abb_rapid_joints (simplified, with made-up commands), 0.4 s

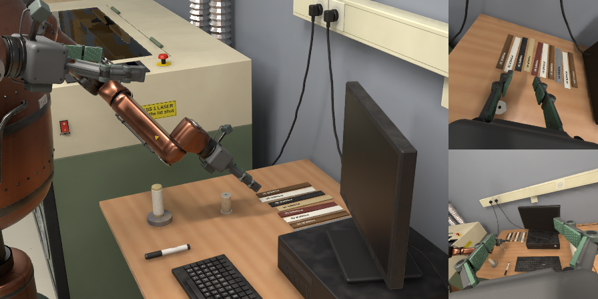R joints 32 59 0 128 -90 55 0, 474 -103 681, 54 80 -25, 83 -56 -2, 138. L joints -3 56 -33 94 -4 -53 -87, 495 601 111, 54 45 -71, 65 -76 0, 54. Torso joints 545. Camera 983 -1059 994, -29 86 -41, 95 31 -3
T_ROB_R: MoveAbsJ [31.9,59.2,0.1,127.7,-90.1,54.6,-0.2], v10, fine, tool0;
T_ROB_R: g_MoveTo 138.0;
T_ROB_L: MoveAbsJ [-2.8,55.5,-33.1,93.6,-4.5,-52.6,-86.9], v10, fine, tool0;
T_ROB_L: g_MoveTo 53.9;
Set_torso [545.3];

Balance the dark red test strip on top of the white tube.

T_ROB_R: MoveAbsJ [31.9,59.2,0.2,127.7,-90.0,54.5,-0.2], v10, fine, tool0;
T_ROB_L: MoveAbsJ [9.8,46.8,-37.8,72.7,-5.5,-43.8,-89.5], v300, fine, tool0;
